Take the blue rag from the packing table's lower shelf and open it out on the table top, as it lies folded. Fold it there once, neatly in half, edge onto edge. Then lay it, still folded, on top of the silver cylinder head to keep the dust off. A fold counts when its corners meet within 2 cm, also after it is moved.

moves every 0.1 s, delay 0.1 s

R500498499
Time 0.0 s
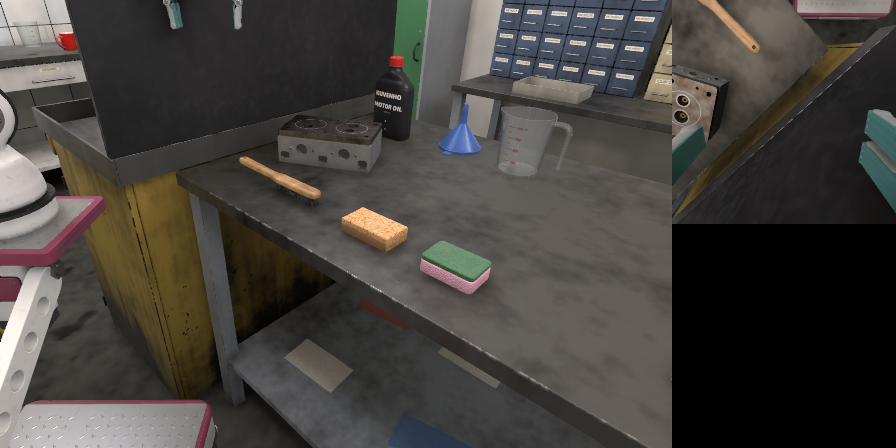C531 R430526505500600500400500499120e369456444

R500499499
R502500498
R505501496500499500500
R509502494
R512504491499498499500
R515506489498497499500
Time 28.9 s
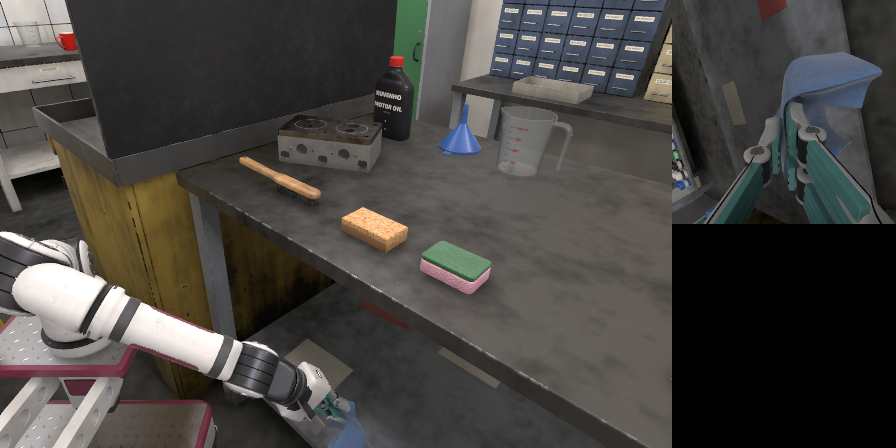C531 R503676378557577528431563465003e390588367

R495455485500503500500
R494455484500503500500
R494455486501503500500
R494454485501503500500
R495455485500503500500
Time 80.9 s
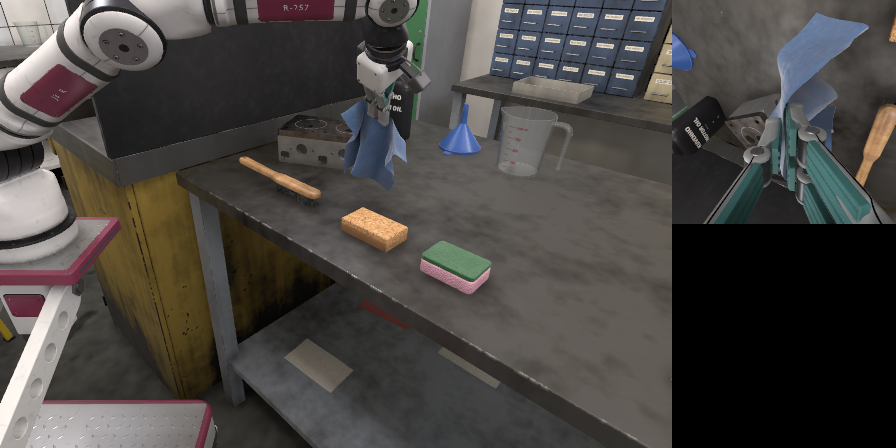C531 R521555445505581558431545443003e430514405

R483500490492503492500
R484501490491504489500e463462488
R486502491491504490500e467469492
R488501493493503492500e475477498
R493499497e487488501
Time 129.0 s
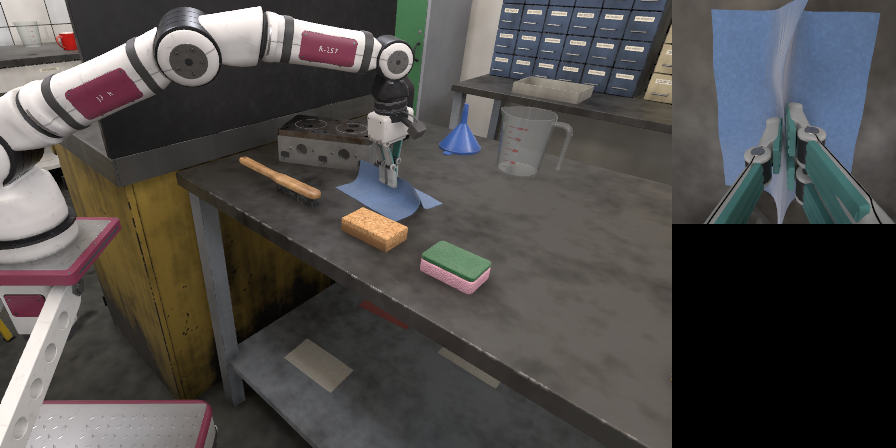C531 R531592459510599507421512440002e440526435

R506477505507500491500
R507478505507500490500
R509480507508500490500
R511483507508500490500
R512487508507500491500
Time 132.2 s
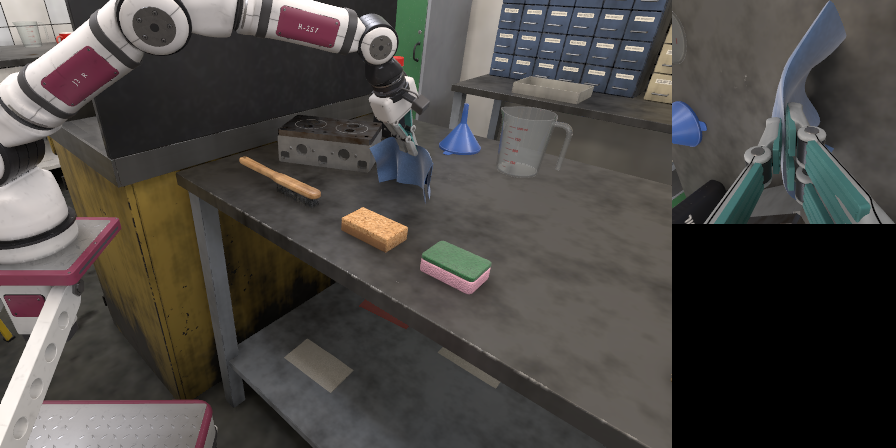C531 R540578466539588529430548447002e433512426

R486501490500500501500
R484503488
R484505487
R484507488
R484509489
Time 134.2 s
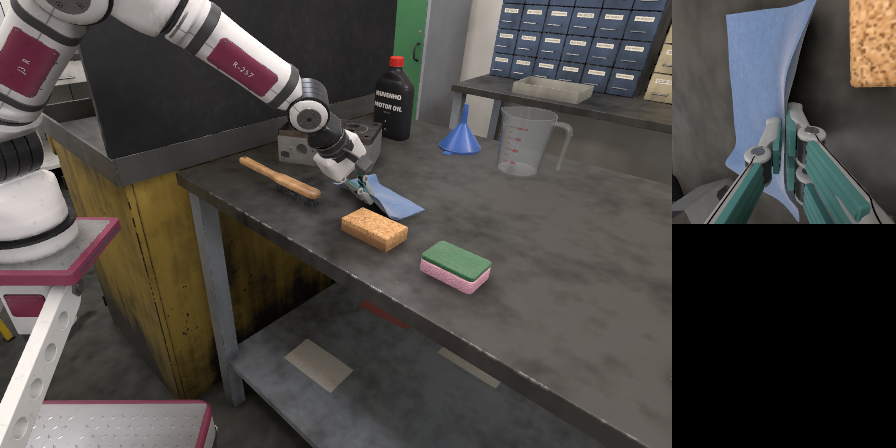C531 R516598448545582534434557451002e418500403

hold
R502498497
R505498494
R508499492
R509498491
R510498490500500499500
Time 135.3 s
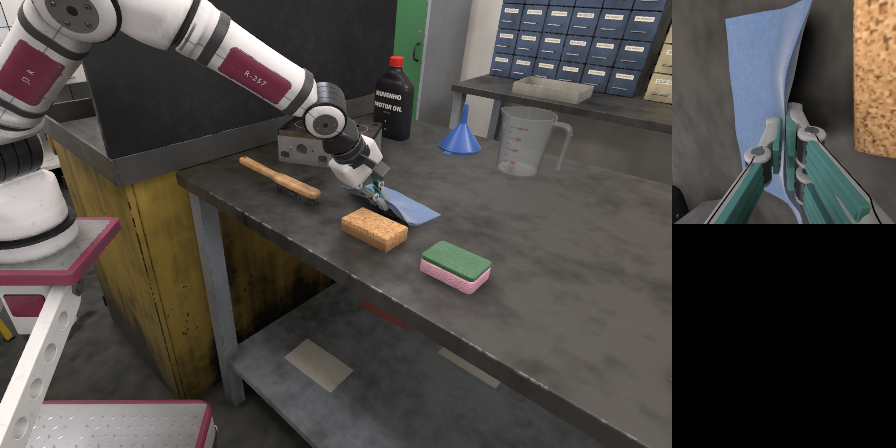C531 R523598441545582534434557451002e421505400

hold
hold
R498497499500500500512
R498495498500500500518
R496492497
R494489496
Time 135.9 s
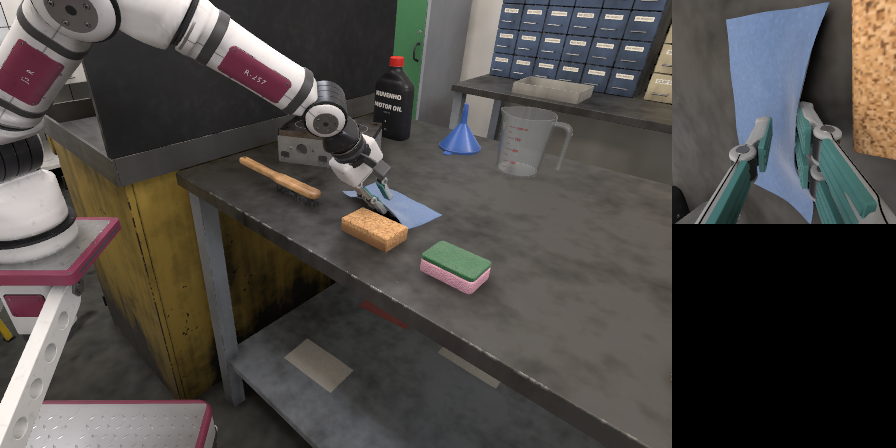C531 R523597441545582534434557451020e421504400

R491485494
R488481492500500500504
R487477490
R487477491500500501507
R493481494497500504500
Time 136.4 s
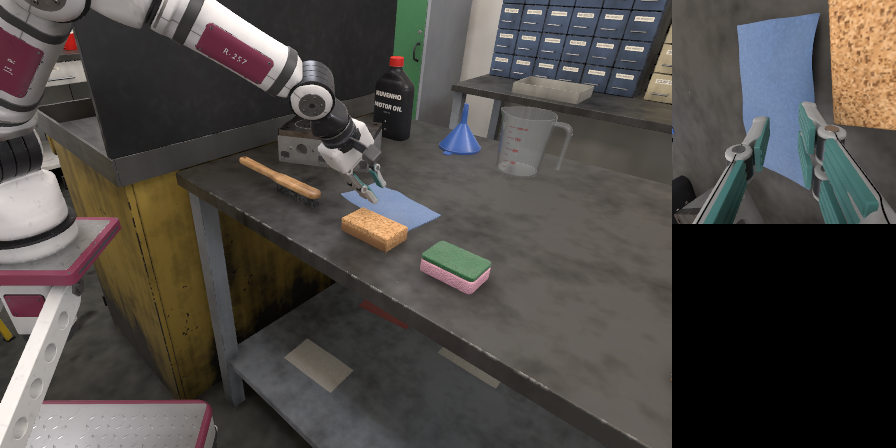C531 R518588437546582534434557451027e415499398

R499486499494499508509
R504489504493499511500
R507490505491500512510
R510492507491500512500
R512495508491500512511
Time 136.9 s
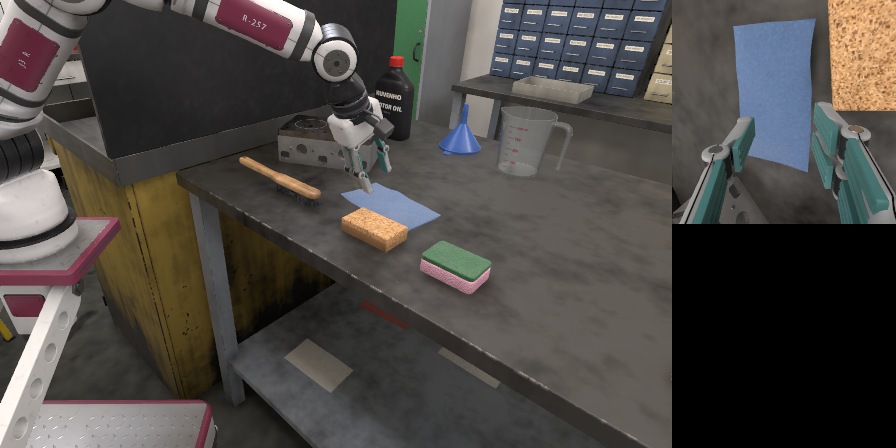C531 R519581438530592523426538444050e417497407

R514498509491500512500
R514499511491500511510
R514499511491500511500
R513499510492500510507
R512500508493500507500
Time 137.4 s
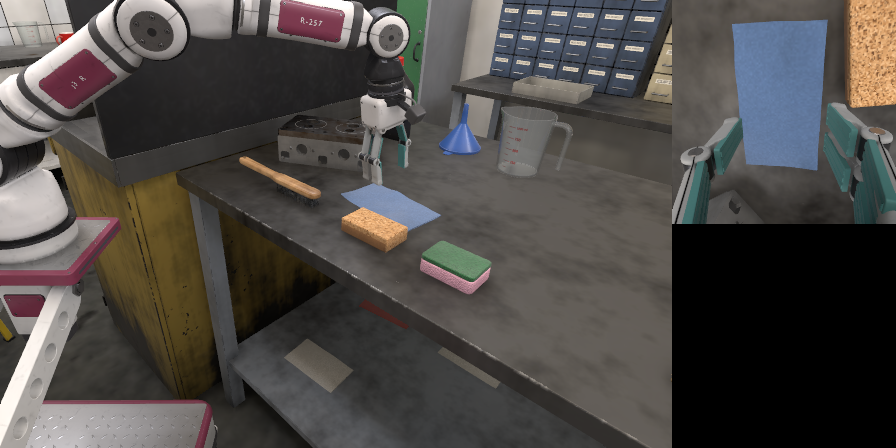C531 R527581443509599507421511440072e433514423

R509500507495500503500
R505499504497500501500
hold
hold
hold
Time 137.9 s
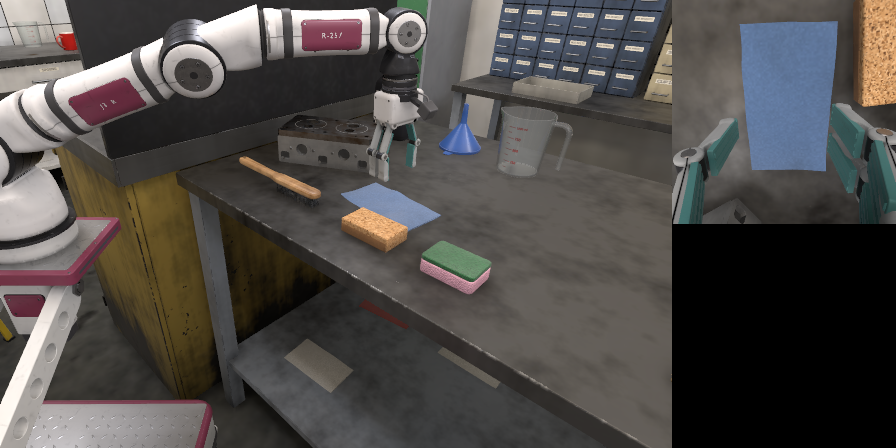C531 R530581446504600501420503440076e442530433

hold
R498509498500500501500
R496522498500499502500
R496534498500499502500
R496537498500499502500
R497528499
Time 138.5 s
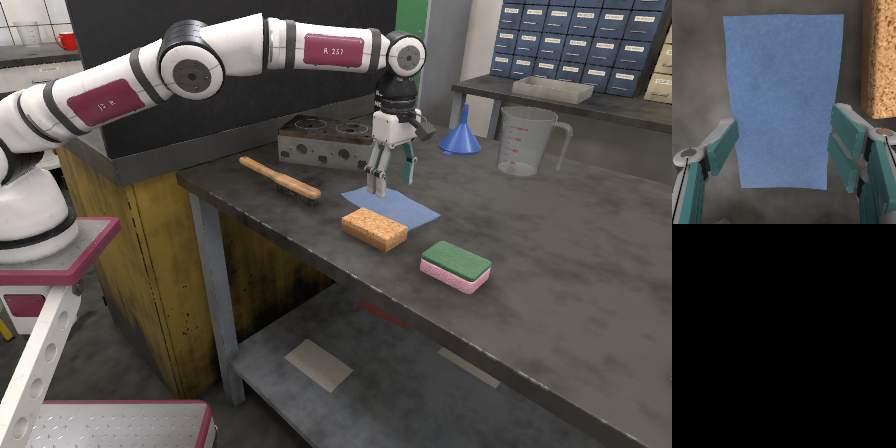C531 R529593446501600500421501439076e442530432

R499514499
R499504499
R499500499
hold
hold
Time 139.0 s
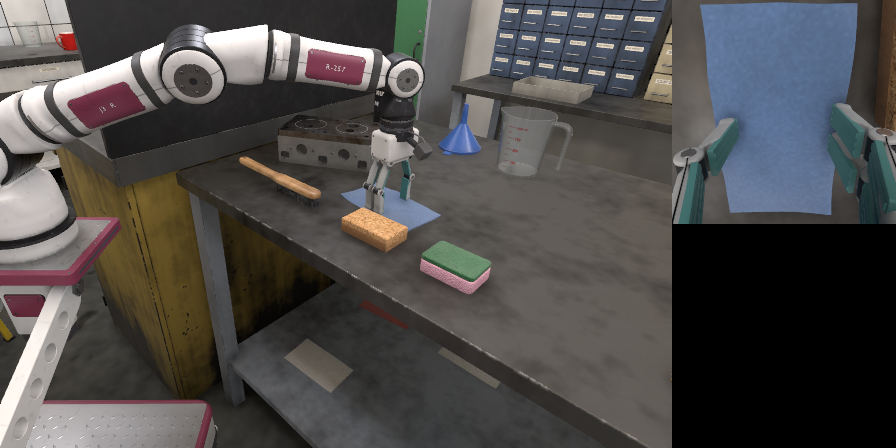C531 R529599446500600500421500438076e443532431

hold
R499500500
R499502500
R499503499
R498502500
R494502504499499500500
R490503508
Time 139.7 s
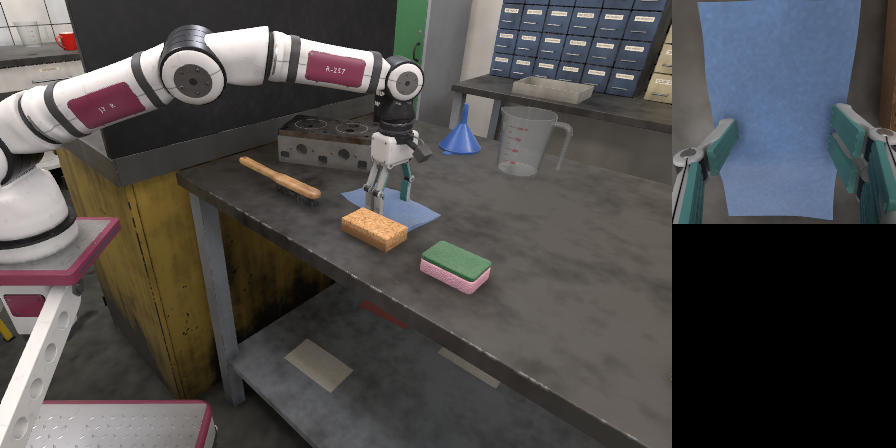C531 R529601446500600500421501438076e443532431

R487503512
R485502513
R485502513
R487503510
R491502506
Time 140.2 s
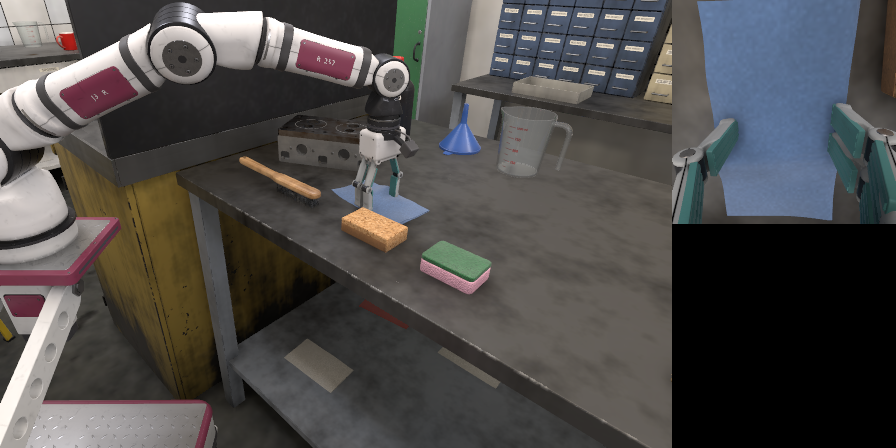C531 R523601451501600499422500438076e439523431

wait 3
R498503500
hold
hold
R499503501500499501490
R500502502
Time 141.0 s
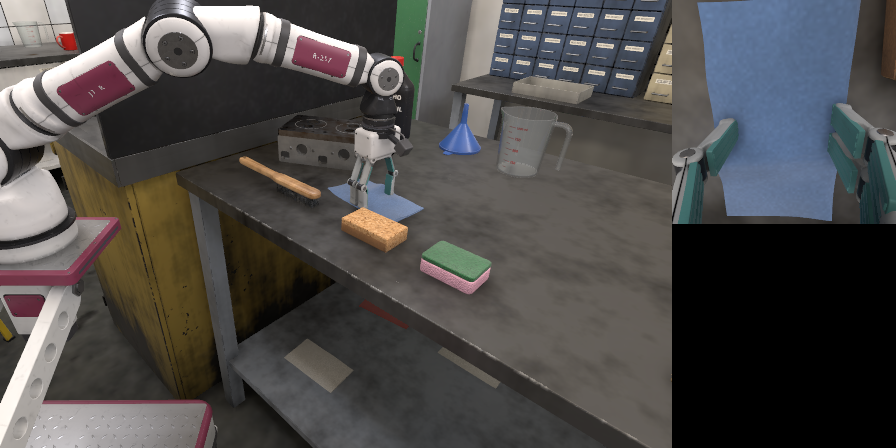C531 R522601453501600499422500438076e438522432

R501503503500500500490
R502504503500500500490
R503504504500500501490
R503503504500500500490
R503504504500500500490
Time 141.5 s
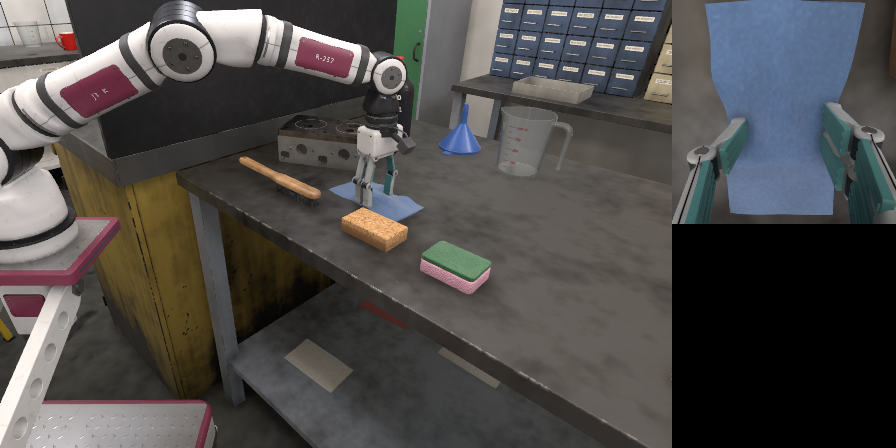C531 R523600454500600499422500438059e439524433

R503504504500500500490
R502504502500500500490
hold
hold
hold
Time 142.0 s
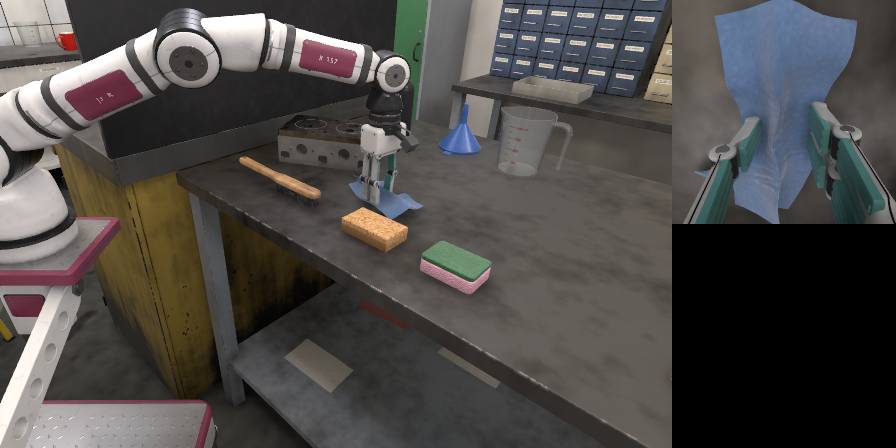C531 R525600455501600499422500438041e440526435

hold
hold
R500503501500500501492
R500502501500500501490
R500501501500500500490
R500501501500500500490
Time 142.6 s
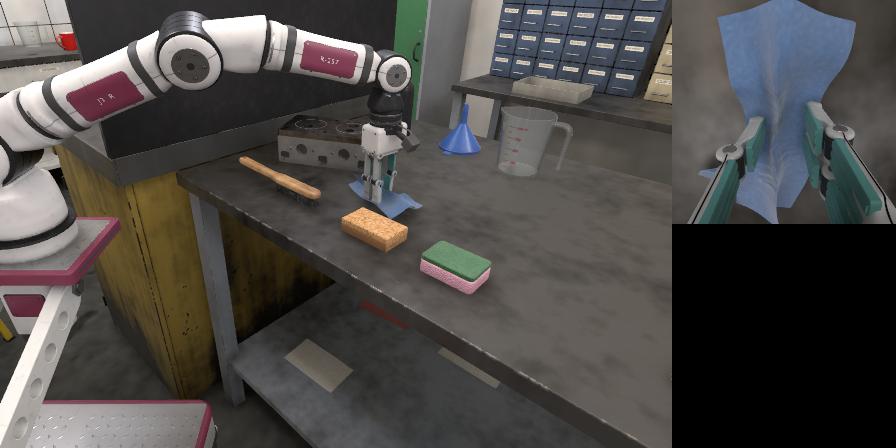C531 R525600456500600500422500438031e441527435

R500501501500500500490
R500500501
R499500500500500501490
R499501500500500500490
hold
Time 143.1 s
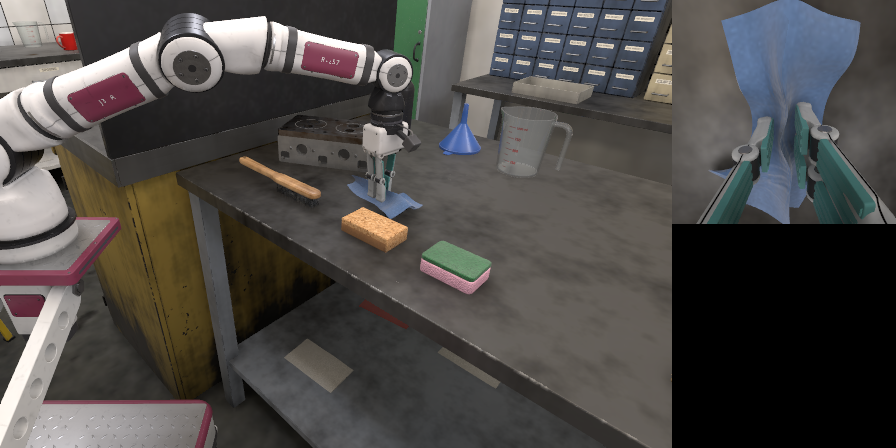C531 R526600456500600500422500438011e441528435

hold
hold
R498500500500500501495
R498501500500500501495
R499500500
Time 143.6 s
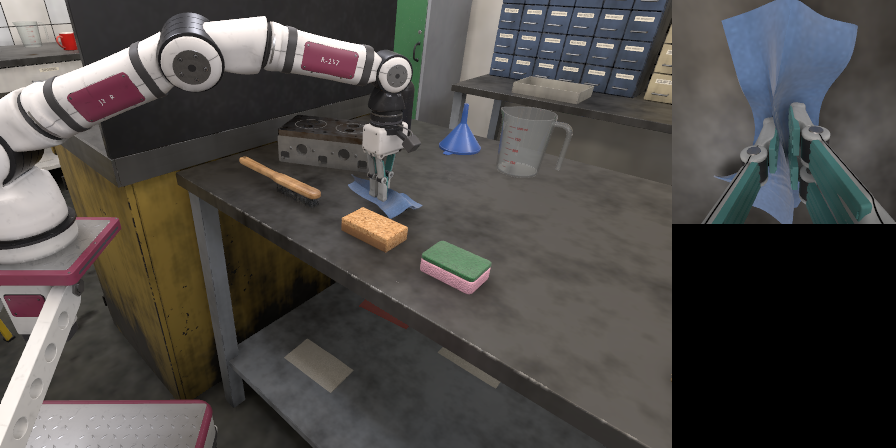C531 R526600456500600500422500438004e441528435

hold
hold
R499500500500500500490
hold
hold
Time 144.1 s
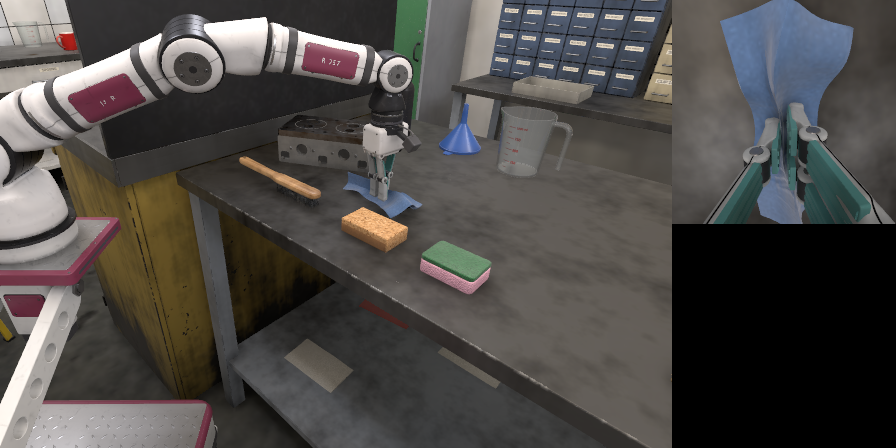C531 R526600456500600500422500438003e441529435

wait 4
R499498500
R499495500
R498492500
R499488499
R499487499
R499488500
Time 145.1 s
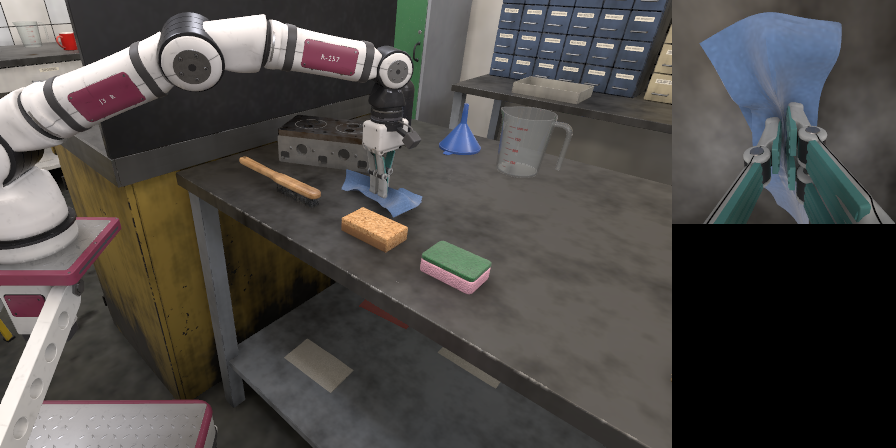C531 R526597456500600500422500438003e441528436

R499491500
hold
hold
hold
hold
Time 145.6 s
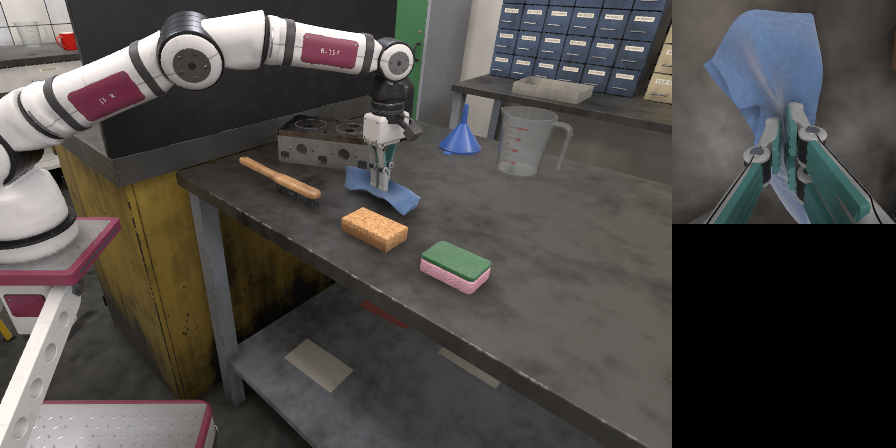C531 R526594457500600500422500438003e440527436

R498502498
R498506498
R498507498
R497507499
R498507499
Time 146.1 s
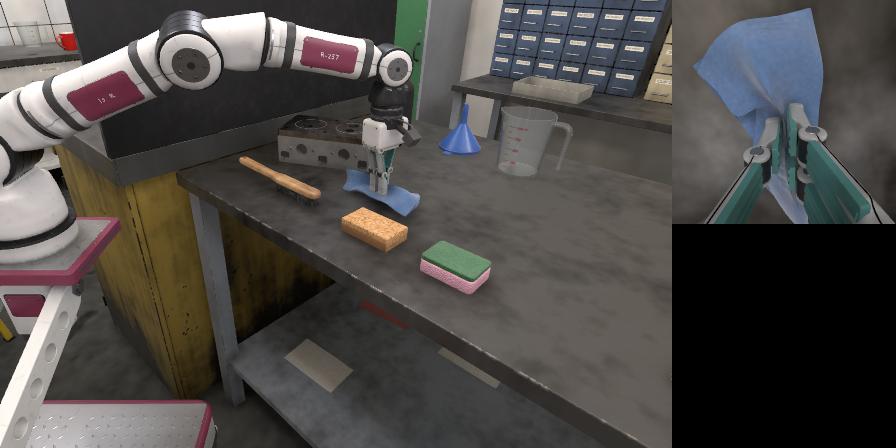C531 R525597456500600500422500438003e440527435

R498505499
R498502498
R499499499
hold
hold
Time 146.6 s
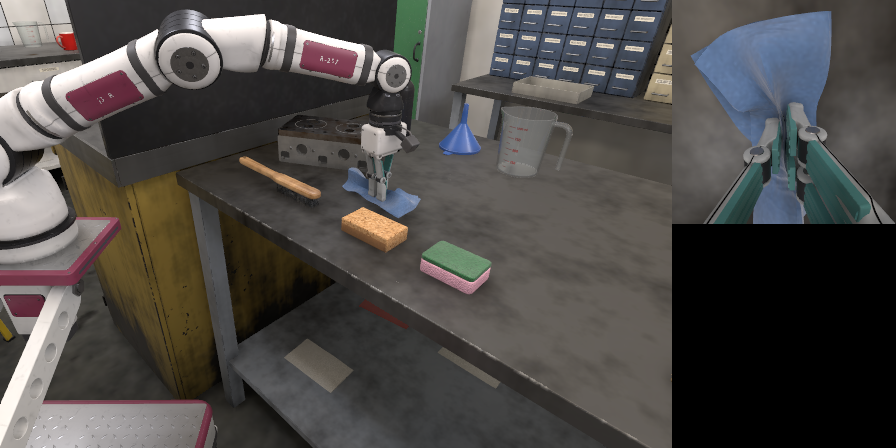C531 R525600456500600500422500438003e440527435

hold
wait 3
R499500499
R499501499500500500510
R497500498
R495500497500500500519
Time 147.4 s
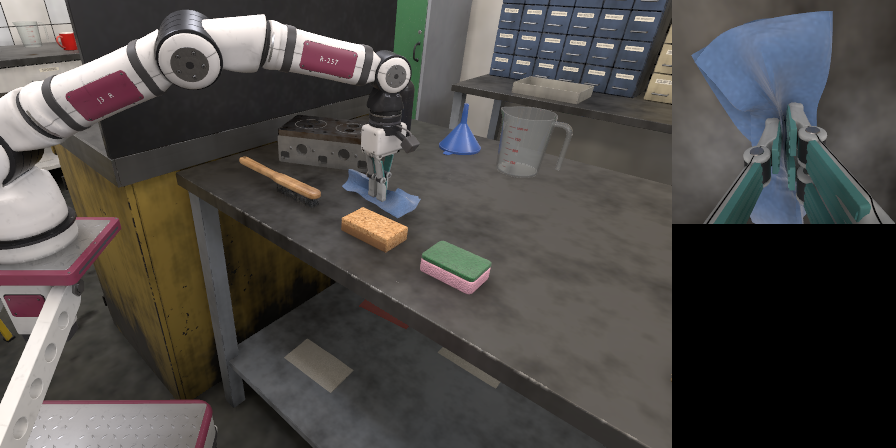C531 R525600456500600500422500438003e440527435

R495500496
R494500495500500500529
R494499495
R494500495500500500532
R495501496
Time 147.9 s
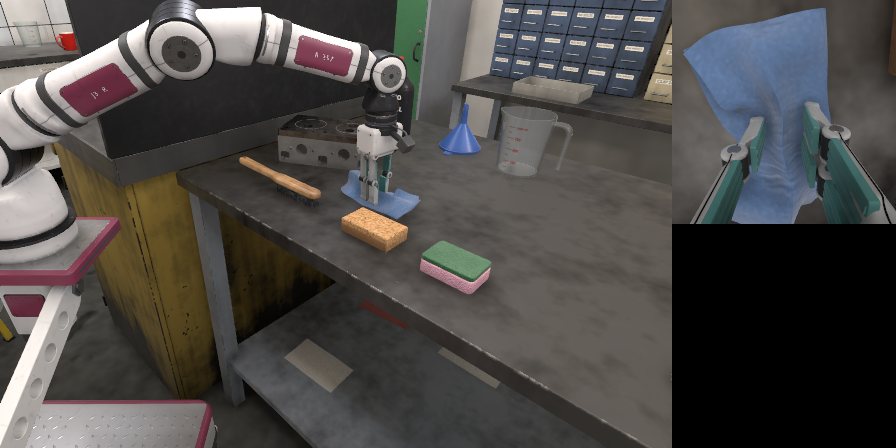C531 R523600454501600500422501438038e439523433

R494501496500500501510
R494501495
R494501495499500500510
R494501495
R495501496500500500510
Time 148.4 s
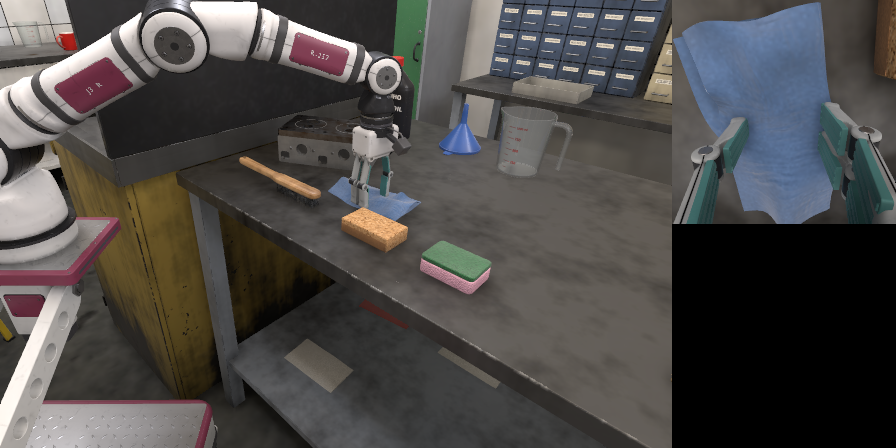C531 R520600452501600499422500438060e437520431

R495502495
R494501496
hold
R497501498
hold
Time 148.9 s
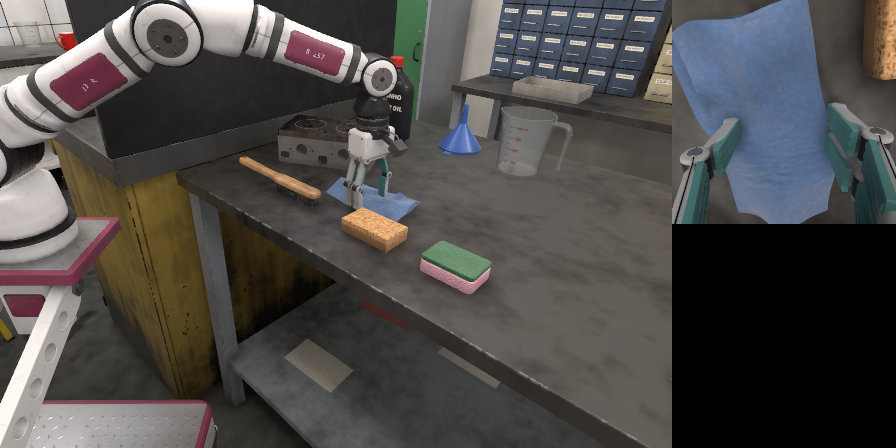C531 R518600451501600500422501438070e436517430

hold
R499496499
R499492499500499501496
R501490500500496501500
R502490500500493501495
R503490501500490500500
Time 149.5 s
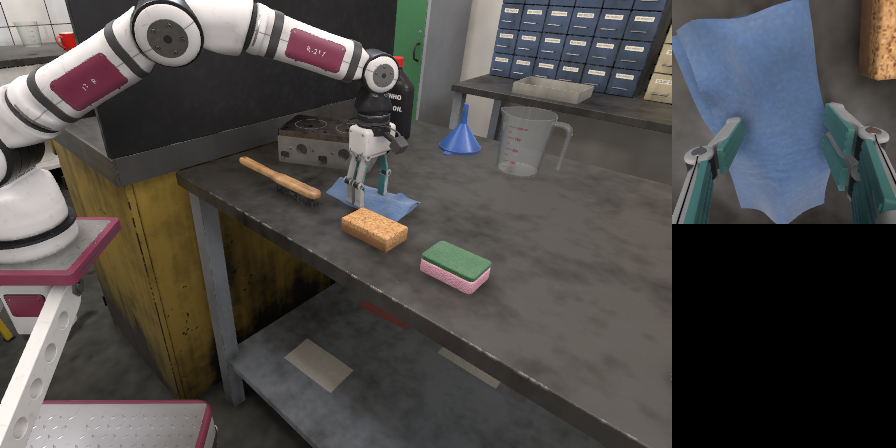C531 R519598451500600500423500436066e436517430

R504489500500489500500
R503489500500491500500
R502491500500493500500
R501494500500495500500
hold
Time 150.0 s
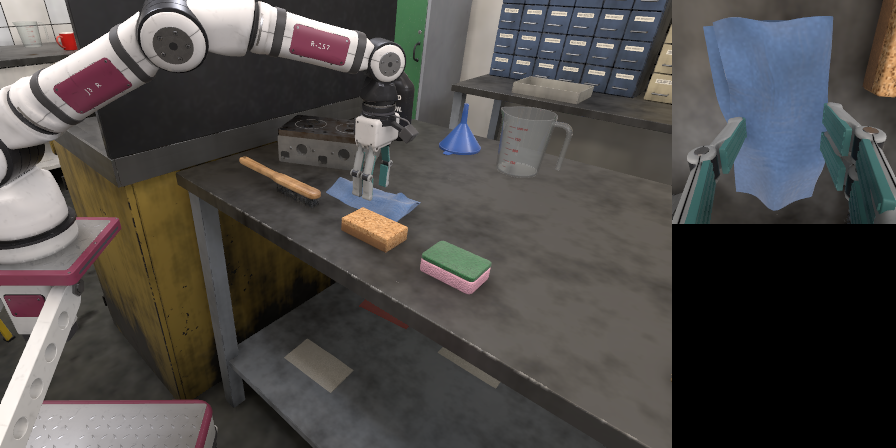C531 R521594451499600500436500424064e437519430

hold
hold
R499504500500501500504
R498509501
R498511502500501499500
R498509501
